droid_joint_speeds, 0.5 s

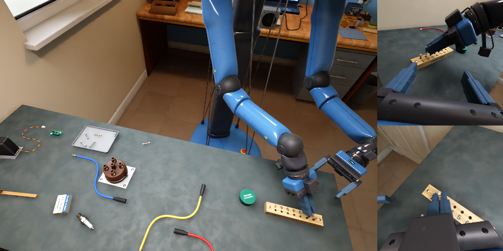R joints -21 22 75 2 -52 -2, 686 17 60, 66 27 -70, 38 -93 0, 6. L joints 11 18 70 70 -78 92, 612 110 75, 36 -87 -34, -92 -38 0, 94. Torso joints 672. Base. Camera 849 -411 708, -65 11 -75, 14 99 3

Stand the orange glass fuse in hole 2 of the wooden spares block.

[-0.01, 0.00, -0.07, -0.02, 0.07, 0.00, 0.94, 0.00, 0.00, 0.00, 0.00, 0.00, 0.00, 0.00, 0.000, 0.000, 0.000, 0.000]
